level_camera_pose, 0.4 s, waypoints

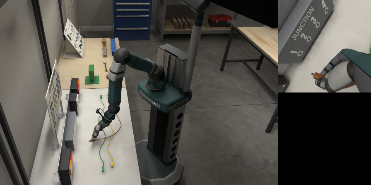R -241 1196 1110, -33 40 -86, -39 77 51, 2, tips 18 35 124, 16 59 125, 6 46 63. Base. Camera 1256, 2 59 81, 100 -4 0
R440799527467540414461577551002t500500500i500500500m500500500 B500500500

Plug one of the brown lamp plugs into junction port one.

R429802528452537421485586549000t501515495i503484494m500499501
